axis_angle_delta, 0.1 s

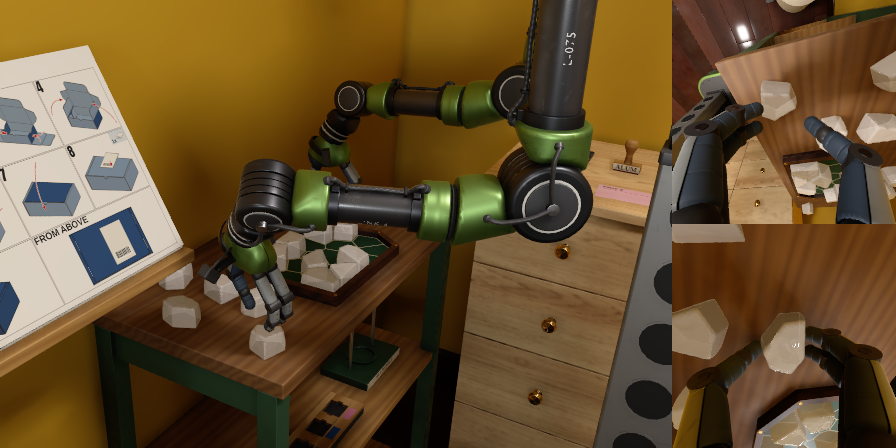R 573 -209 25, -15 -5 -99, -93 -33 15, 44, tips 0 -32 146, 12 30 147, -12 29 147. L 417 297 66, -6 -20 -98, 95 -31 1, 45, tips 0 31 145, 12 -31 147, -12 -31 146. Base. Camera -119 1072 641, 43 -80 -42, -87 -49 4

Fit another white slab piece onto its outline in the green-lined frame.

right position: 0.0 -0.1 0.1; gripper: 2.8; thumb: 0.0 1.0 -0.3; index: 0.0 -0.7 -0.2; middle: 0.0 -0.7 -0.2
left position: 0.0 0.0 0.0; gripper: 4.5; index: 0.0 0.0 0.0; middle: 0.0 0.0 0.0
base: 0.0 0.0 0.0
